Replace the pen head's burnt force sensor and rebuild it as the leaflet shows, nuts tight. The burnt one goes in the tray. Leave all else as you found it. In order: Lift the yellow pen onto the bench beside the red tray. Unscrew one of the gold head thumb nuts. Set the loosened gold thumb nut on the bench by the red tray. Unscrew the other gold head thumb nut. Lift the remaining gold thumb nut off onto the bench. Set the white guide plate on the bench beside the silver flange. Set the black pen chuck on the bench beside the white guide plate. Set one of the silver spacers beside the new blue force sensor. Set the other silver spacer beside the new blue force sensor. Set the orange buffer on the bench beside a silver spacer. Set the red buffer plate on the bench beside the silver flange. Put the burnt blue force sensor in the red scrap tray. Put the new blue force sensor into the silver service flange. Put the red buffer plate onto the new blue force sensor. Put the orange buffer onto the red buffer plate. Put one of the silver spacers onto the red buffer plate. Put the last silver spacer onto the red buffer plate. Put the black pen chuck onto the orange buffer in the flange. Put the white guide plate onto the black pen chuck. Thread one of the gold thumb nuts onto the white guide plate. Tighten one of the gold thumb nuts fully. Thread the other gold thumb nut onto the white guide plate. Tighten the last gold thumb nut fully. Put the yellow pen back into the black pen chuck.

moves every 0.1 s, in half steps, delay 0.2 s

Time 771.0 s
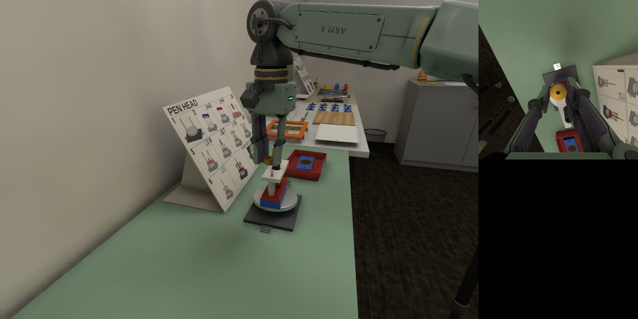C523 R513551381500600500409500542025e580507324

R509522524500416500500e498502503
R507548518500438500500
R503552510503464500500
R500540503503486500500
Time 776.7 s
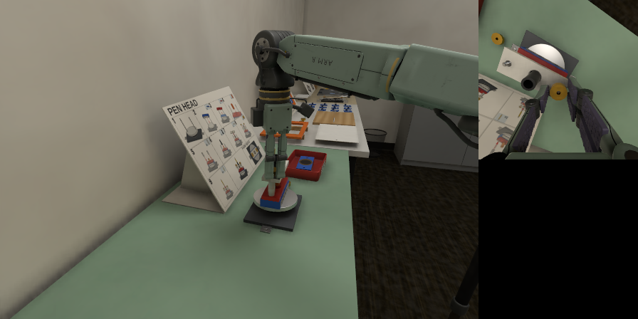C523 R515564387500600500538500407031e576517322

R498500499502382501500e509482502
R498500499499382502500e507488500
R500500500500380500500e498506499
R500498500500378500500
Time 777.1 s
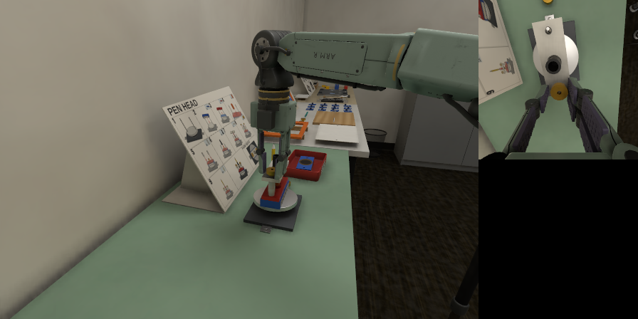C523 R514564387500600500596500471031e577513323

R501500498500382500500e501500498
R501498498500380500500e500504497
R500500500500382500500e501500498
R500500500500378500500e502502497
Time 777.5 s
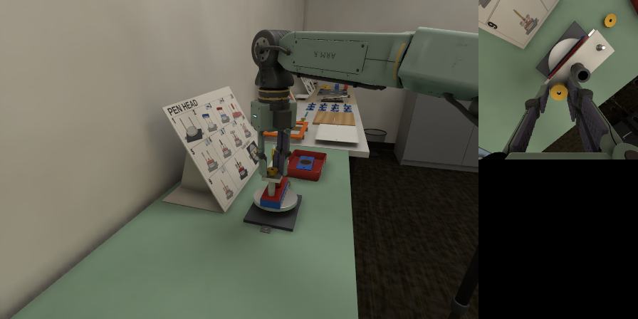C523 R515564387500600500582500557031e577513323

R500500500500378500500e501502498
R501500498500380500500e498510496
R501500498500380500500
R502500501500378500500e502494501
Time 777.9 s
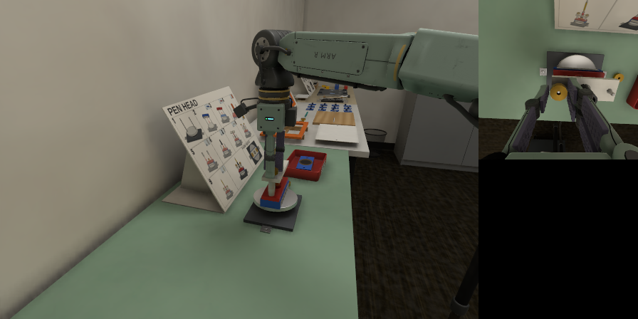C523 R515564387500600500506500600031e577514323

R502500501500380500500e499498502
R500500503500380500500e499500502
R500500500500408500469e496510499
R500500500500454500500
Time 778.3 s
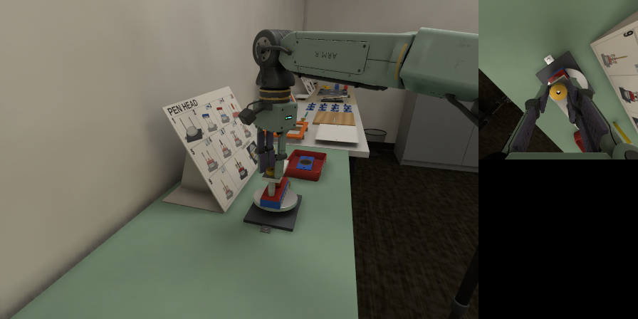C523 R515564387500600500426500567031e577513323

hold
hold
hold
hold
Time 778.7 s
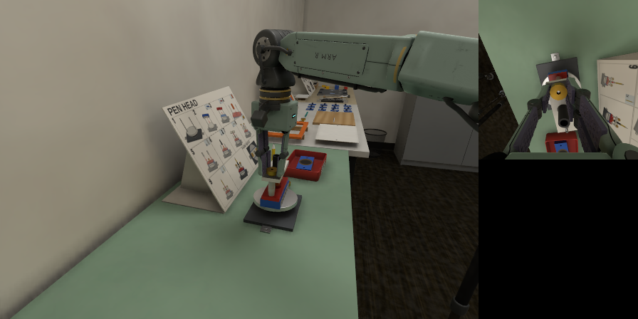C523 R515564387500600500414500550026e577514322

R500500500500528500500
R498500499500574500500
R498500499500608500500
R498500499500618500500
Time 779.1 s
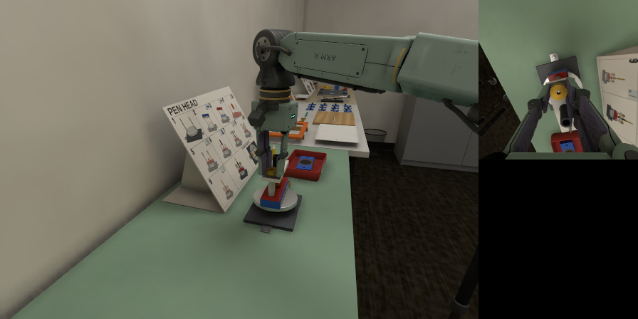C523 R515564387500600500429500571025e576516322

R498500499500620500500
R497500500500622500500
R497500500500620500500
R497500500500620500500e500502500
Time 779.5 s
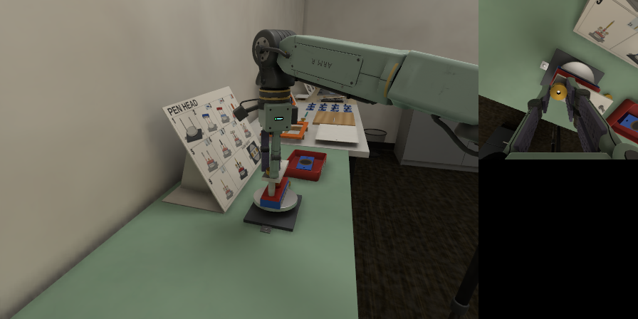C523 R515564387500600500510500599025e574521322

R497500500500618500500
R497500500500618500500e500502500
R497500500500620500500e503494500
R499500502502620501500
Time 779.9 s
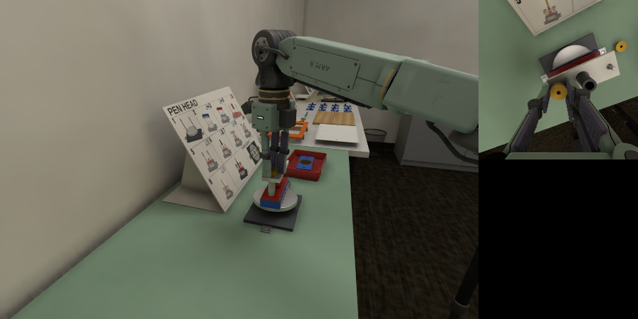C523 R515564387500600500584500554025e574523322

R499500502500620500500e498508499
R499500502500620500500e502492501
R499500502500620500500
R499500502500622500500e500500500
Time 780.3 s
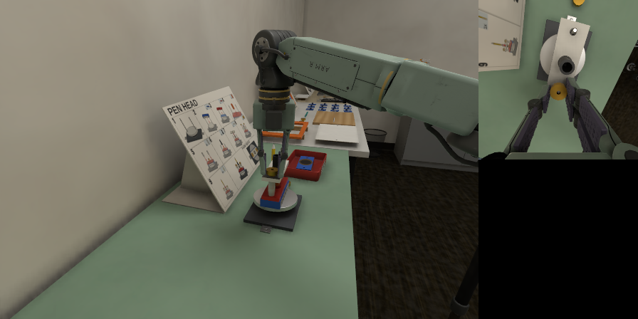C523 R515564387500600500595500468025e574522322

R500500500500620500500e503492500
R500500500500620500500
R500500500500622500500e497508500
R500500500500618500500e502492501
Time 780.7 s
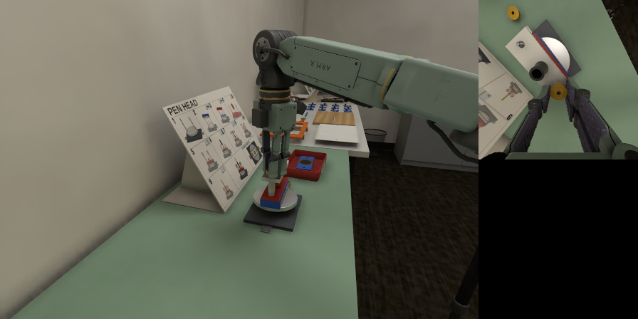C523 R515564387500600500544500410025e574522322

R500500500500620500500
R500500500500620500500
R500500500500594500500
R500500500500544500500
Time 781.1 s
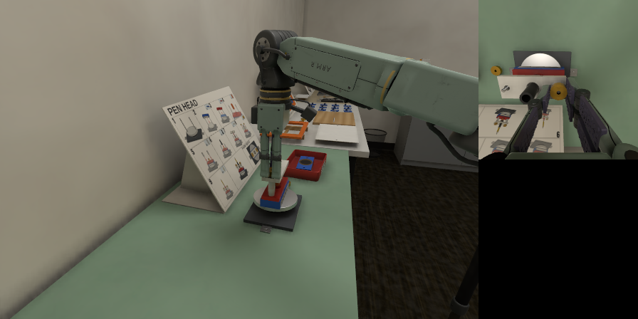C523 R515564387500600500447500415025e573524322

hold
hold
R499500502500500500510
R499500502500500500506
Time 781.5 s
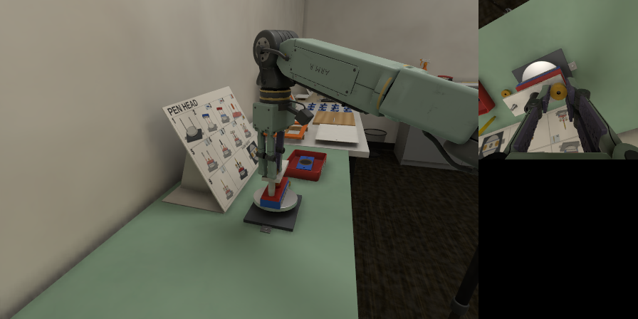C523 R515564387500600500432500427025e573525322

R500500500
hold
R500500500500492500500
R500500500500450500500
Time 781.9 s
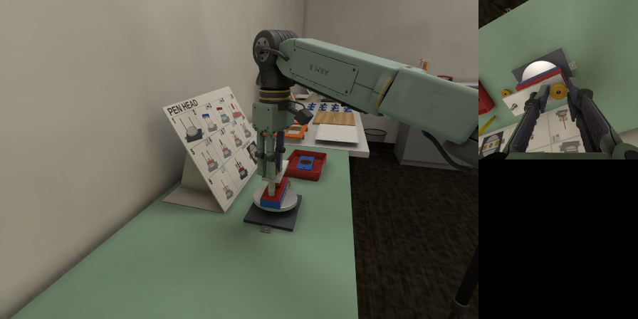C523 R515564387500600500432500427031e573525322

R500500500500406500500
R500500500500384500500e509472502
R499500502500382500500
R498500499500380500500
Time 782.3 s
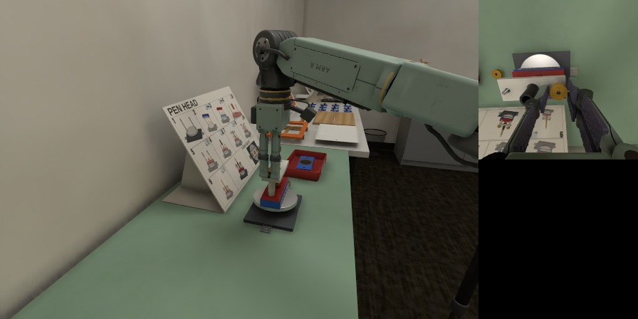C523 R515564388500600500483500401031e574522322

R498500499500382500500
R498500499500380500500
R500498500502382501500e514464505
R500498497500380500500e507484500
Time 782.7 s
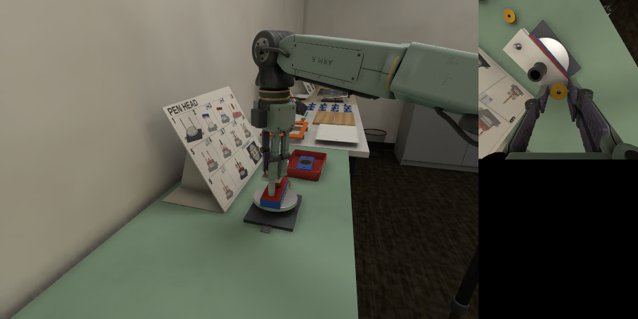C523 R515564388500600500567500426031e576516323

R500500497500382500500
R500502500500380500500e501502498
R500500500500380500500e500508497
R500498500502378501500
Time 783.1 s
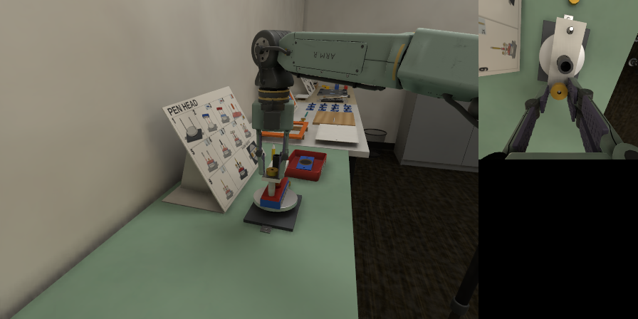C523 R515564387500600500600500505031e577513323

R501500498500382500500e500504497
R501500498500380500500
R500502500500378500500e500500500
R500500500500378500500e500500500
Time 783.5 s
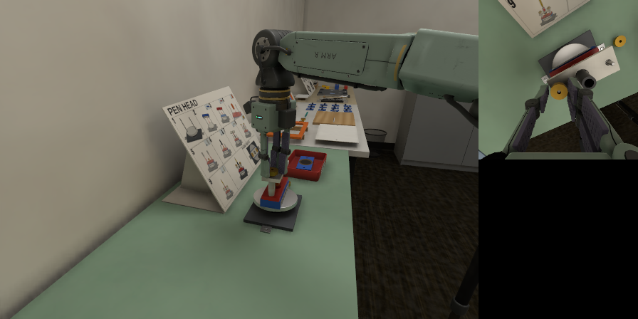C523 R515564387500600500568500574031e577513323

R502500501500380500500e500500500
R500500500500380500500e500500500
R500500500500380500500e502494501
R500500500500380500500e498504499
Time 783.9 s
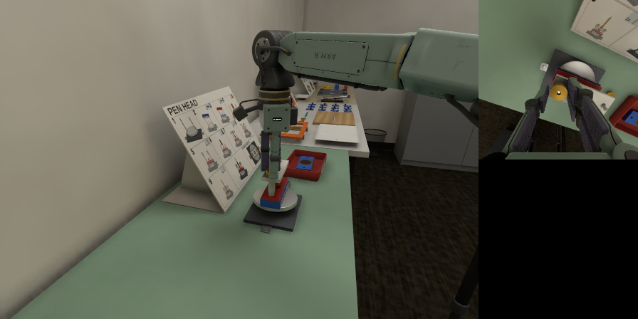C523 R515564387500600500473500596031e577513323

R502498501500388500469
R502500501500432500500e502496501
R500500500500474500500
R499500502500496500500
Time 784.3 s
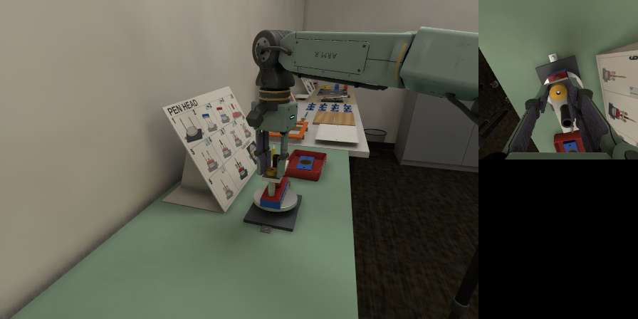C523 R515564387500600500415500552026e578512323

hold
hold
R500500500500508500500
R500500500500550500500
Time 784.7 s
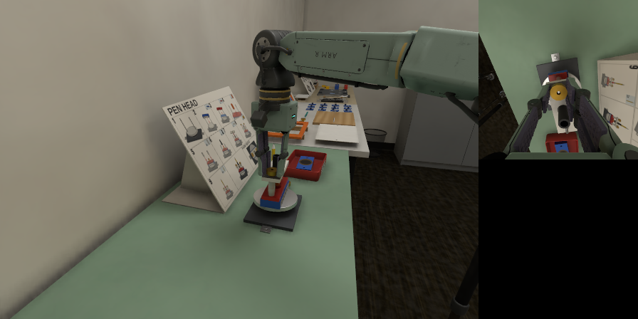C523 R515564387500600500414500550025e578512323

R500500500500596500500
R499500502500616500500
R499500502500620500500
R500500500500620500500
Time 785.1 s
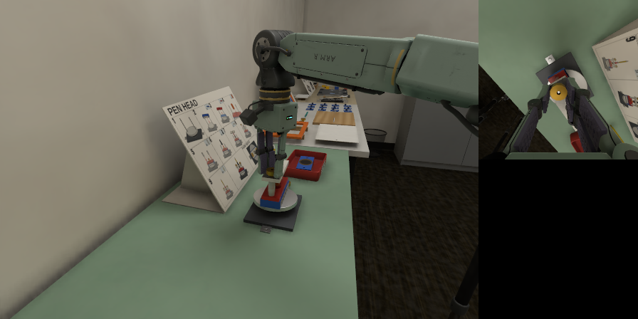C523 R515564387500600500446500584025e577515322

R500500500500620500500
R500500500500620500500
R500500500500620500500e494512501
R500500500500622500500e499500502
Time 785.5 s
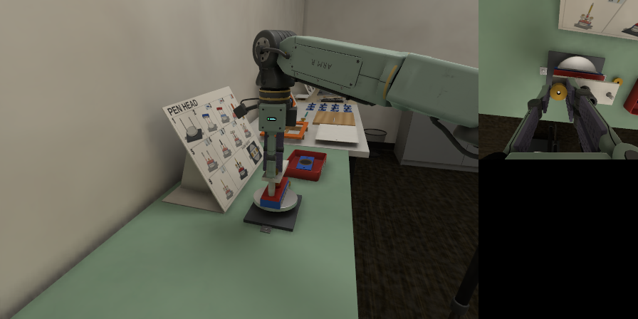C523 R515564387500600500542500591025e574522322

R500500500500622500500
R500500500498622499500e500494503
R500500500498622499500
R500500500500620500500e497506500
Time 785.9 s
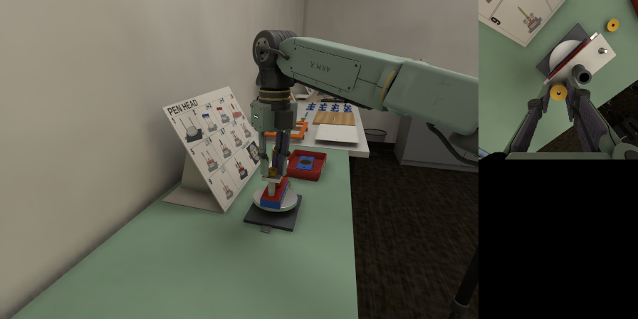C523 R515564387500600500597500523025e574522322

R500500500500618500500e500498500
R500500500500620500500e502492501
R498500499500620500500
R498500499500620500500e500502500
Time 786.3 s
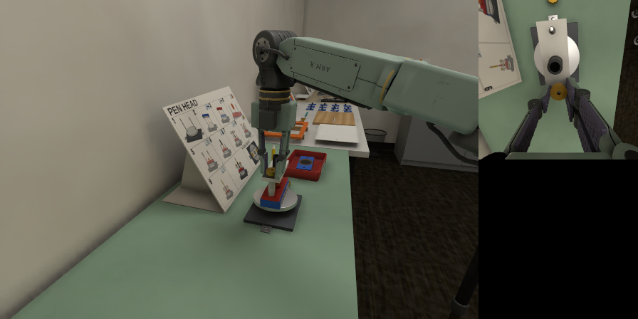C523 R515564388500600500585500448025e574523322

R498500499500620500500e502492501
R500500500500622500500
R498500499499620502500
R498500499500618500500
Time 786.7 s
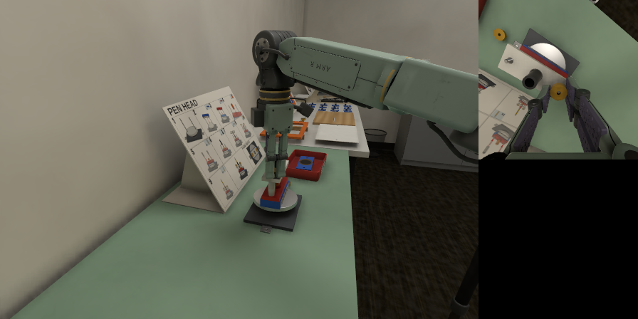C523 R515564387500600500500500400025e574523322

R498500499500612500500
R497500500500570500500
R499500502502528501500
hold
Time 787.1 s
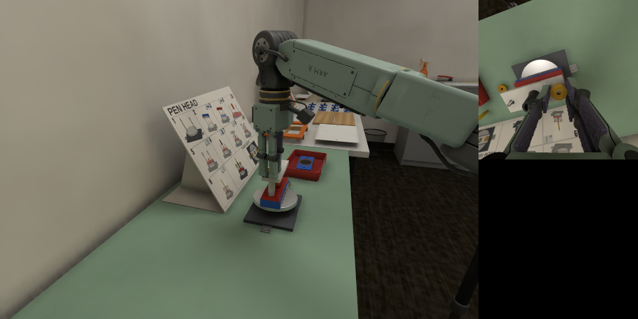C523 R515564387501600500433500426025e572527322

hold
R497500500500498500510
R497500500500498500506
hold
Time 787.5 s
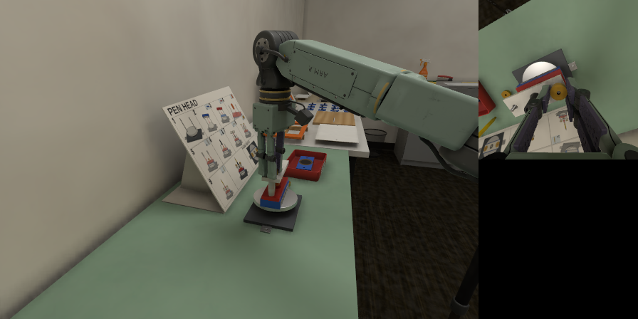C523 R515564387500600500431500427026e572527322

hold
R500500500500492500500
R500500500500450500500
R500500500500406500500
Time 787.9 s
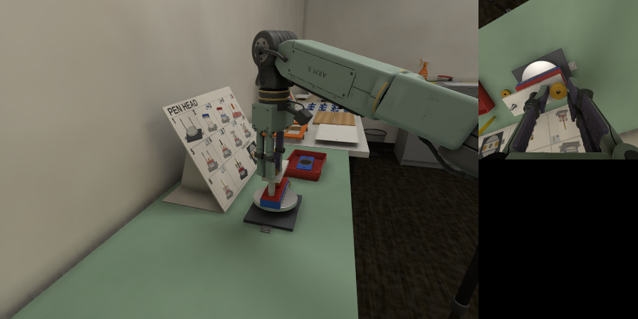C523 R515564387500600500433500426031e572527322

R500500500500386500500
R500500500500382500500
R500500500500378500500
R500500500500378500500
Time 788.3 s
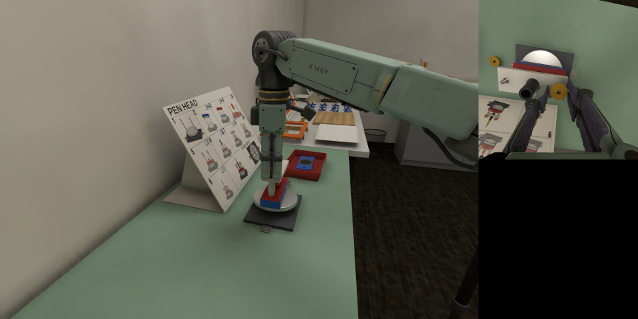C523 R515564387500600500505500400031e573523322

R500500500500382500500
R500498500500380500500e513466502
R498500499500378500500
R498500499500378500500
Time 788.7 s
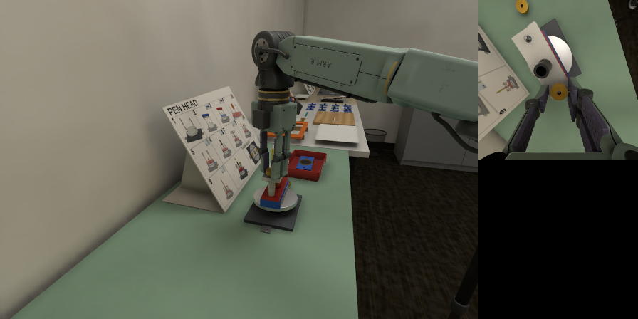C523 R515564387500600500581500442031e576517322

R498500499500382500500e504490501
R501498498499380502500e503496500
R500500500499380502500e504496498
R501500498500382500500e502500497
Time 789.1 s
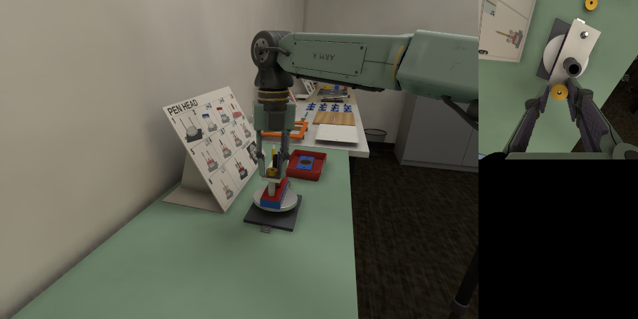C523 R514564387500600500596500528031e577513323

R500500500502382501500e501498498
R500500500500380500500e500506497
R500500500500382500500
R500500500500382500500e500506497
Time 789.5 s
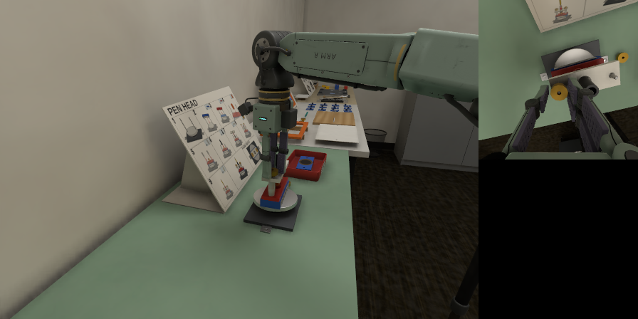C523 R515564387500600500538500592031e577513323

R503498500500378500500
R502500501500378500500e498504499
R500500500500380500500e498504499
R500502500500390500469
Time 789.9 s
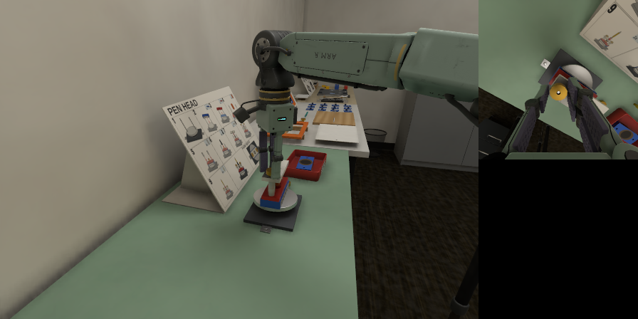C523 R515564387500600500461500592031e577513323

R500500500500430500500
R502498501500476500500
hold
hold
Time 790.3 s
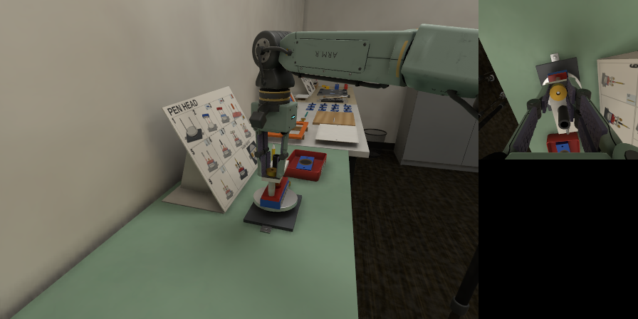C523 R515564387500600500414500550027e578511323

hold
R500498500500508500500
R500498500500550500500
R500498500500594500500
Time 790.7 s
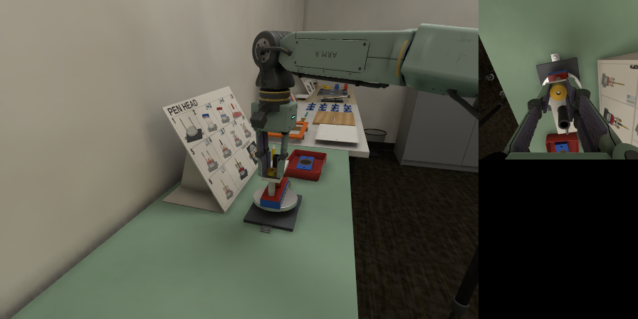C523 R515564387500600500415500553025e578511323

R500498500500616500500
R500498500500618500500
R498498499500622500500
R498498499500622500500
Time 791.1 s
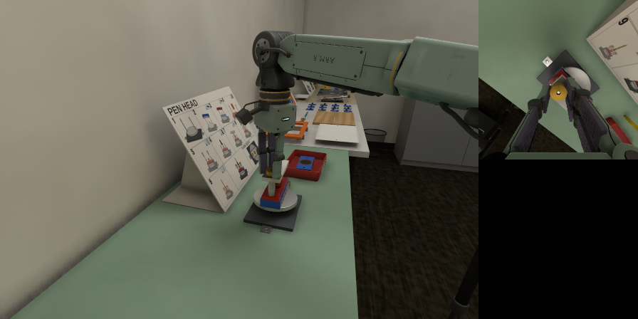C523 R515564387500600500476500597025e576517322

R498498499500620500500e488534499
R498498499500618500500e492522501
R498498499500620500500e499498502
R498498499500622500500
